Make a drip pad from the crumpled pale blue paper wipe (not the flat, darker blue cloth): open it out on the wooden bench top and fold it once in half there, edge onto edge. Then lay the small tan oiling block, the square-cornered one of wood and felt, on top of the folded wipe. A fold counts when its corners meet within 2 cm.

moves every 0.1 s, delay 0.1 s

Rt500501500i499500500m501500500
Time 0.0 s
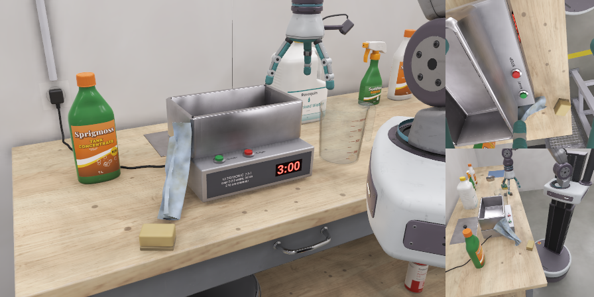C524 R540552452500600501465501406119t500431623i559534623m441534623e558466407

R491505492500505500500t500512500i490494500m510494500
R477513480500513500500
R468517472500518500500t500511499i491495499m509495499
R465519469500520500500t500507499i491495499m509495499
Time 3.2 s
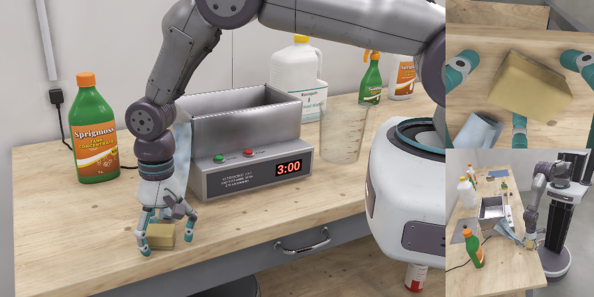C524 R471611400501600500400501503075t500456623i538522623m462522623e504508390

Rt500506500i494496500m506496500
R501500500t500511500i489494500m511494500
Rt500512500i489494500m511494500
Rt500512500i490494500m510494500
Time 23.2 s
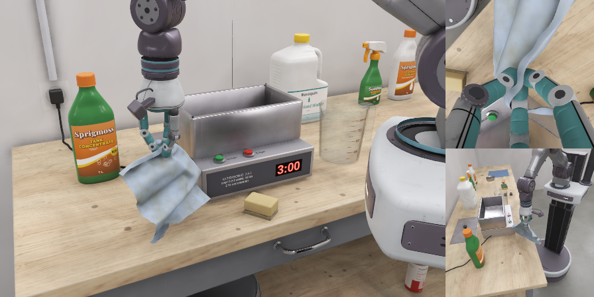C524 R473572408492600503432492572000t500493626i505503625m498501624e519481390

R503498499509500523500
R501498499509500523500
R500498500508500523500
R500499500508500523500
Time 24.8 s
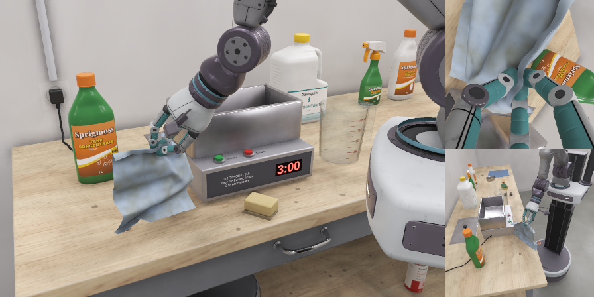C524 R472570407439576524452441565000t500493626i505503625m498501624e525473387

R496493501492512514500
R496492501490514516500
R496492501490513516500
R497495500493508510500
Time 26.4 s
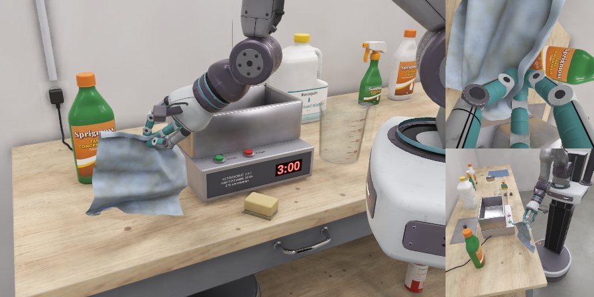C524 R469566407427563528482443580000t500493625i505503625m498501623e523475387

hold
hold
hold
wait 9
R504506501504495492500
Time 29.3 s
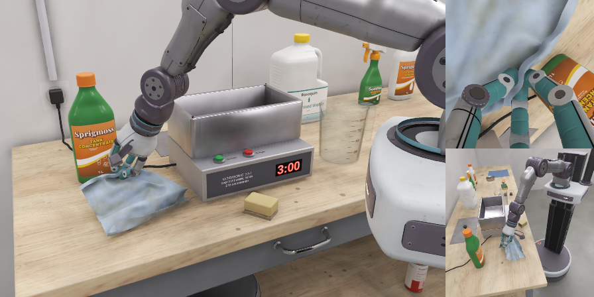C524 R446597436454585525443450566000t500493625i505503625m498501624e509508403

R486510517500501499500
R492506511
hold
hold
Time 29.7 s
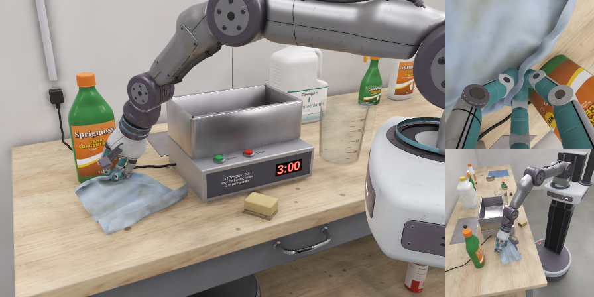C524 R442600440455586525443451566000t500493625i505503625m498501624e508517404

hold
hold
hold
R501499499
hold
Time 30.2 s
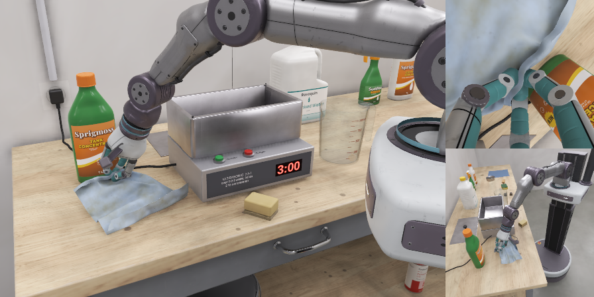C524 R442600440455586525443451566000t500493625i505503625m498501624e508517404

hold
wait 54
R502499494
R503500487499499501500
R504502485499499500500
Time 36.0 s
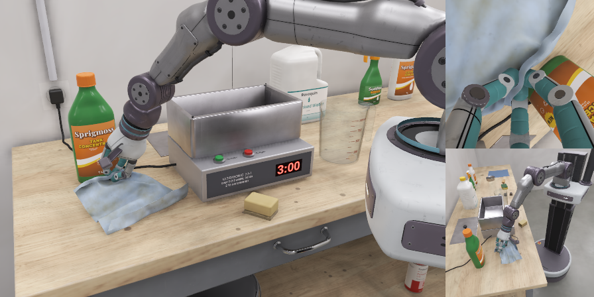C524 R442599438455586524443451566000t500493625i505503625m497501624e508515403

R503505486498500499500
R503509488497500498500
R503511489497500497500
R503511490498499497500
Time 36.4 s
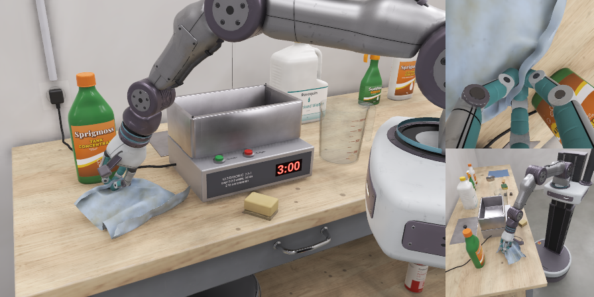C524 R443602433456587522442453567000t500493625i505503625m497501624e507515401

R502511490498499498500
R502507493
hold
hold
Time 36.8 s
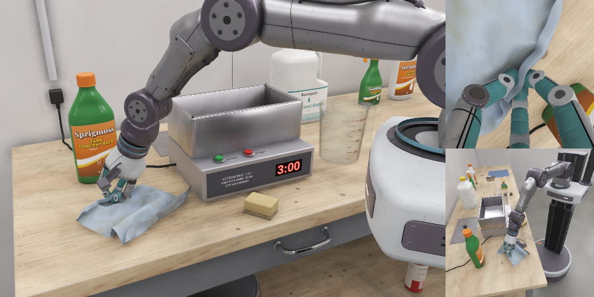C524 R443607429458589520440457568000t500494625i505503625m497501624e506517400

hold
R505501497498500497500
R509504493496500493500
R509507494495500491500
R507509496496500491500
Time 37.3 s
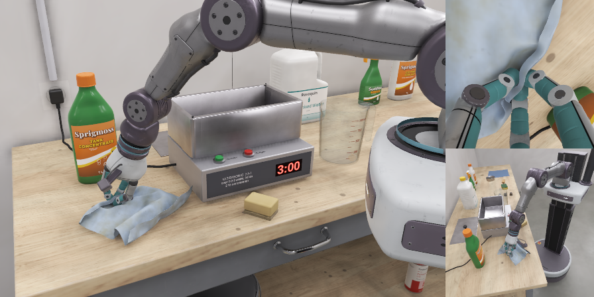C524 R445608427464592516438464569000t500494625i505503625m497501624e505519400

R504506498497500494500
hold
hold
hold
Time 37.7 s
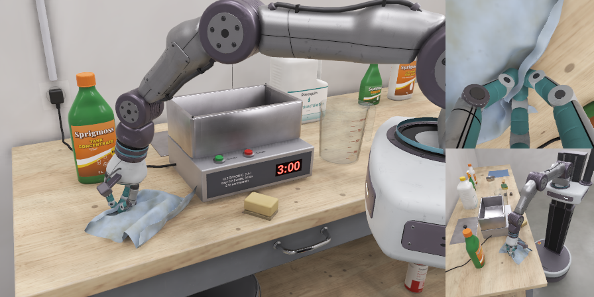C524 R447610426471595513435471570000t500494625i505503625m497501624e505522400

R498499507501500502500
R495499513502500503500
R493500515502500504500
R493500514502500504500
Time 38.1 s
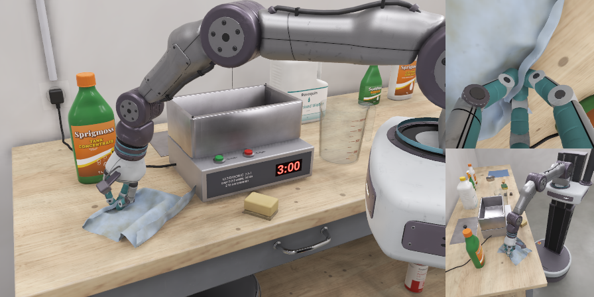C524 R445610429469594515436467570000t500494625i505503625m497501624e505523401

R493499514503500504500
R494499513502500504500
R497499509
R500499504501500501500
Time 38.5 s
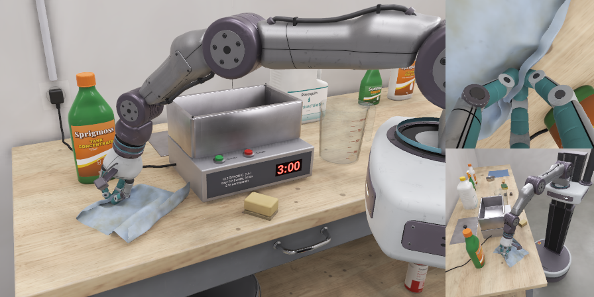C524 R441610435464591518438462569000t500494625i505503625m497501624e506528402

R501499501
hold
hold
R503500495499500499500
R504501490498500497500
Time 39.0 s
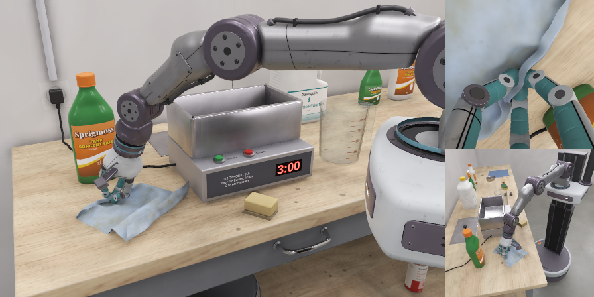C524 R441610435464591519438461568000t500494625i505503625m497501624e506528402

R505501488497500496500
R505501488497500496500
R503500492
hold
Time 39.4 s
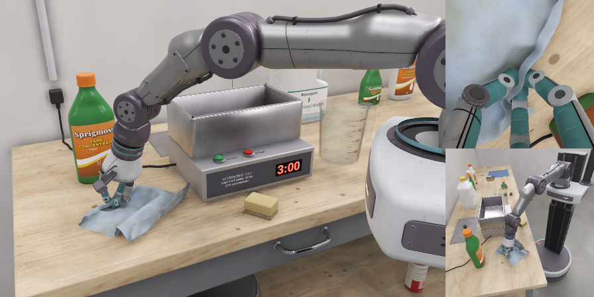C524 R443611430468594515436467570000t500494625i505503625m497501624e505527401

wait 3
Rt500520487i478487482m520489484
Rt500508493i490494491m507496492
Rt500493497i506503497m492505498
Rt500488498i511506498m486508500
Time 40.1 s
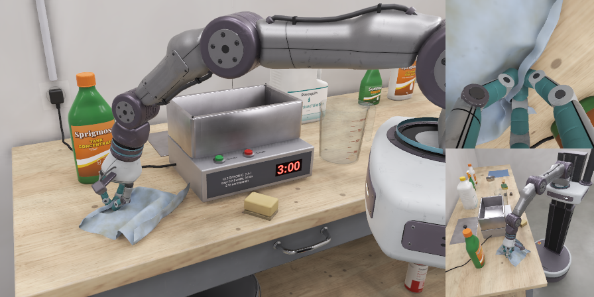C524 R443611430469594515436467570000t500493624i505503624m497502622e505527401

Rt500487499i512507499m485509501
Ri509505501m490506502
Rt500497501i504502501m496502501
Rt500500501
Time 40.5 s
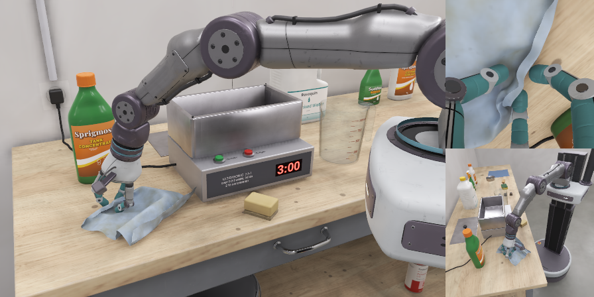C524 R443611430469594515436467570025t500480622i516509623m483510623e505527401

R502493500499500499500t500489500i511506500m490506500
R503481499499499497500t500487500
R507475496500491493500t500490500
R513476493502479490500
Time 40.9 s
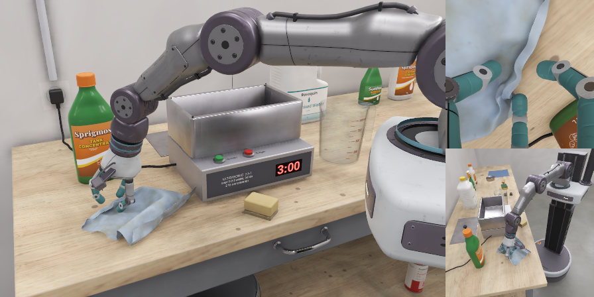C524 R443607429470594514435469570040t500472623i523513623m477513623e505524401

R516482493503469488500
R517488493504465488500
R517492493503463490500
R517493493502463490500
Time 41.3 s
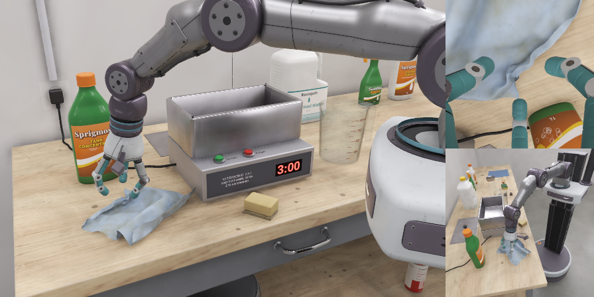C524 R450599426483598508406481530049t500469623i527516623m473516623e506515400

R517494493501462490500
R517494493500462491500
R517494493499462492500
R517493493498462492500
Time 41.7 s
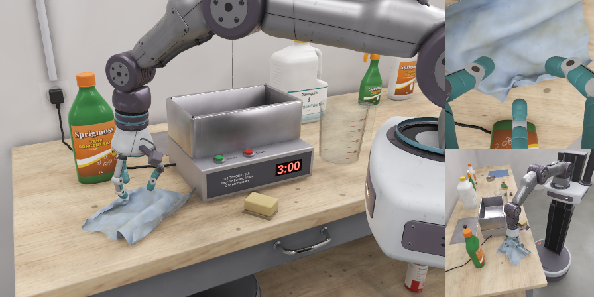C524 R457597422494600503404495474049t500468623i527516623m473516623e507512399

R514495494498471494500
R507497497499486497500
hold
R501500501
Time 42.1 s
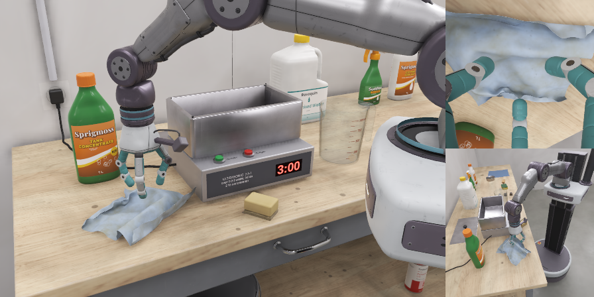C524 R461595420500600500418500443049t500468623i527516623m473516623e507510399

hold
R501506499500501500500t500503499i497498499m503498499
R499518496500503500500t500508498i491495497m510494497
R499525494500504501500t500503499i497498499m504498499
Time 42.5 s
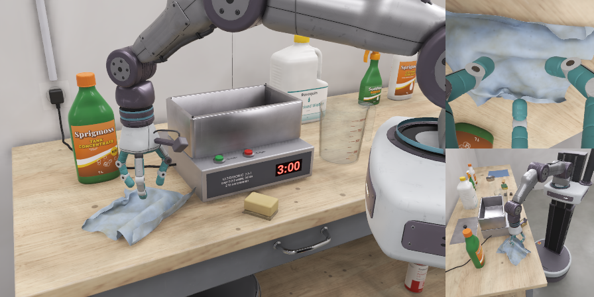C524 R461597419500600500417500444046t500470623i526515623m474515623e506513399

R500526495500503501500t500508498i491495497m509495497
R502524497500502500500t500497501i503502502m496502502
R503522498
R503518499
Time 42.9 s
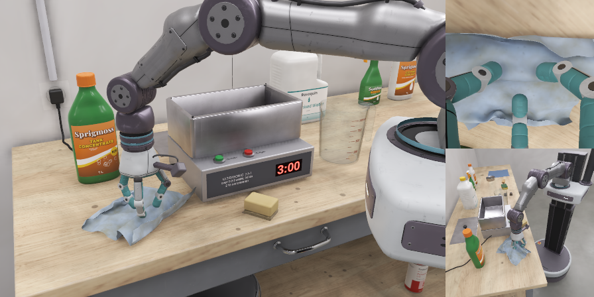C524 R461609417500600500415500448036t500474622i521512622m479512622e505521399

R503513500
R502508501
hold
R502505501
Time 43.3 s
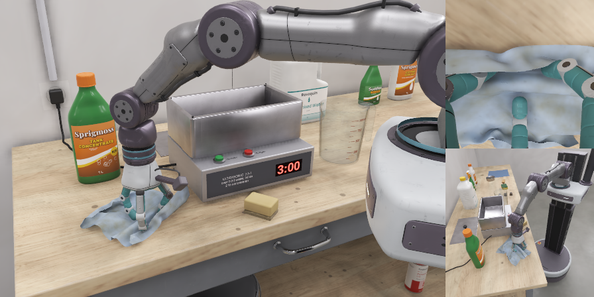C524 R461613417500600500415500448043t500471623i524514623m476514623e504523399

Rm498501501
Ri501501501
R502502501
R502497501
R501492502i502501501m497502501
R499487504i501500500m498501500
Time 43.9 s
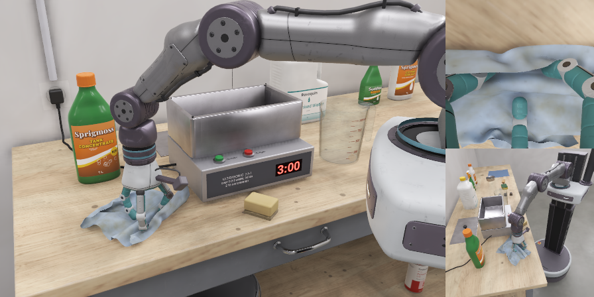C524 R461612417500600500415500448044t500471623i525514623m475514623e505522399

R499484505m500500499
R498484506i499500500m501499500
R499488506
R500494503
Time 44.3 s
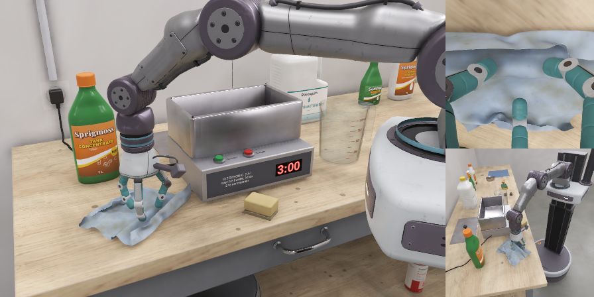C524 R460606419500600500415500448045t500471623i525515623m474515623e505520400

hold
hold
hold
R504506503
R506512505
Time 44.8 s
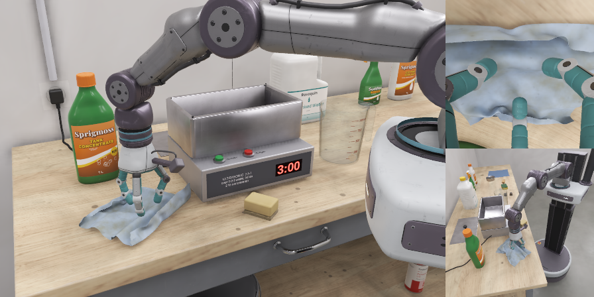C524 R460605420500600500415500448044t500471623i525514623m475514623e505520399

R505513504
R503511503
R502510501
R501508500t500495500i504503500m496502500
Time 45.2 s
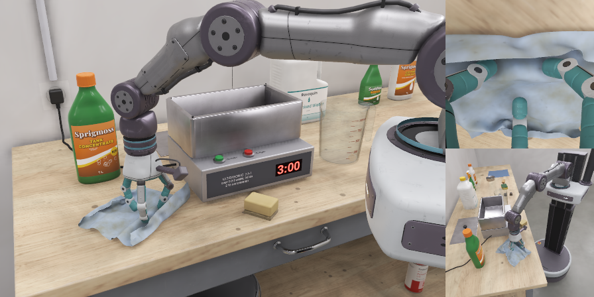C524 R461611421500600500415500448044t500471623i525514623m475514623e505524401

R501504498500504501500
R502502496500508500500t500495500i505503500m495503500
R501501494500509500500t500494500i508505500m491505500
R501501493500509500500m492505500
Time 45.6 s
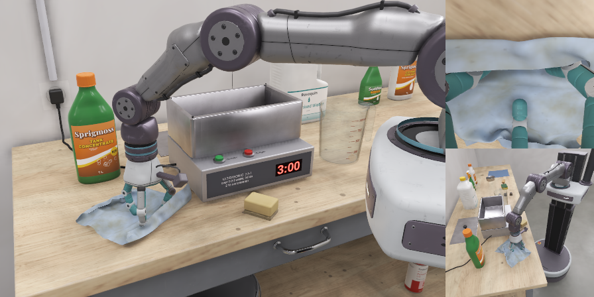C524 R461612420500600500412500453051t500466623i528516623m472516623e505525400

R501501493500509499500t500491500i513507499m487508499
R500500493499509498500t500495500
R501500495498506496500t500490500i516509499m484509499
R503499496498502495500t500495500i507504500
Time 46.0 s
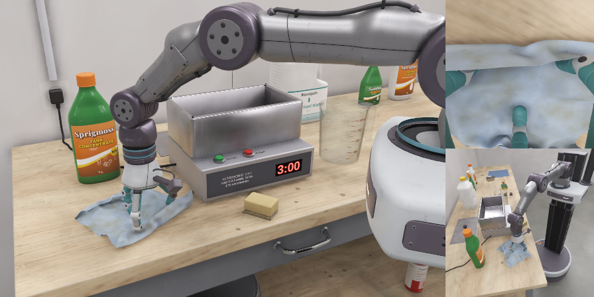C524 R461612417502600499406501466075t500458623i539523623m461522622e504525398

R506499497t500490500i506504500m484509498
R507500497t500494500i501500501m488507499
R506500497t500489500i506503501m486508498
R506500497500500500500t500495500i502501500m493504499
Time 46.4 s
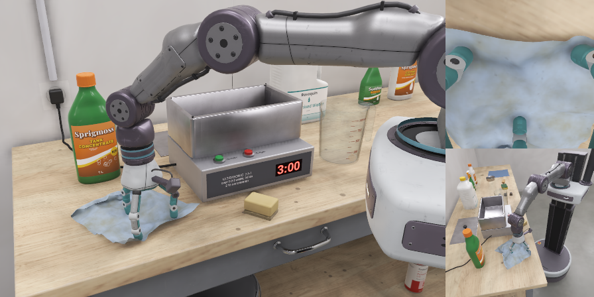C524 R463612415505600498406504467098t500448623i546527623m446531621e504524398

R506500497500500501500t500490500i508505500m490506498
R506499497t500495500i504502500m502499502
R506498497t500492500i510506500m498501502
R506499497t500492500m502499503
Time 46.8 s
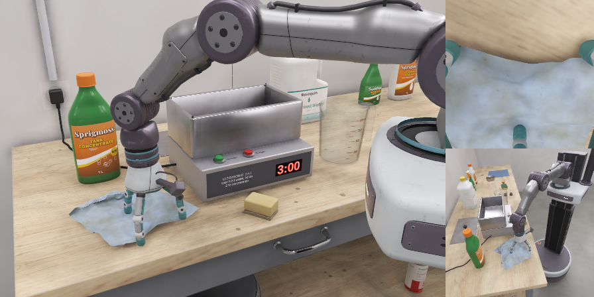C524 R464612414504600498406504467116t500438623i553531623m439535621e504520398

Rt500494500m501499502
R502497500500500501500
R502487500m504498502
R502475500501500502500
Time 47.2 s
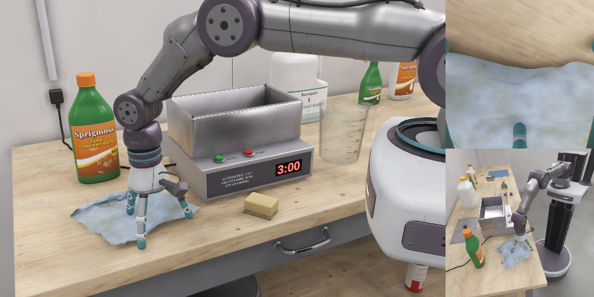C524 R466611413504600499406503467119t500431623i560535623m439535623e505516397

R501468500501500503500m501499500
R502469500501500502500
R502481501
R501494501
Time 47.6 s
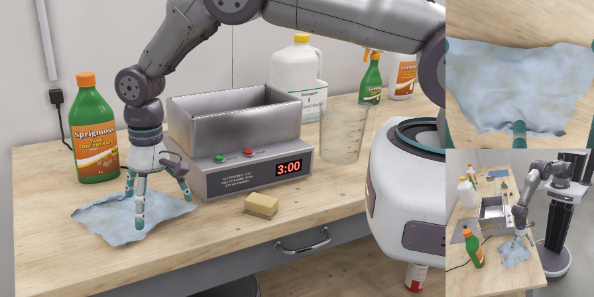C524 R466599413500600500406500467119t500431623i560535623m441534623e507506396

R500499501500500500500
hold
R500500503500499502500t500505500i494497500m505497500
R491500513503497506500t500512500i489494500m511494500
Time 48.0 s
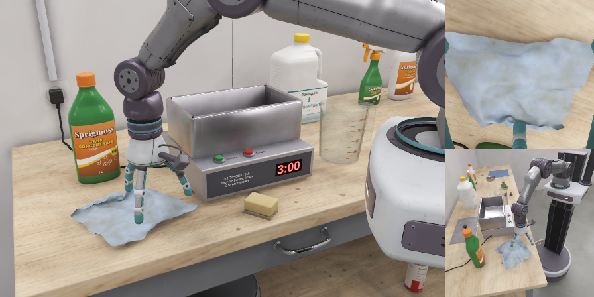C524 R465599413500600500406500466119t500432623i560535623m441534623e507506396

R481501524505495511500t500512500m510494500
R477502529507493513500t500509500i491495500m510494500
R476502529508493513500t500506500i492495500m504498500
R477501529508494513500t500505500i497498500m504498500
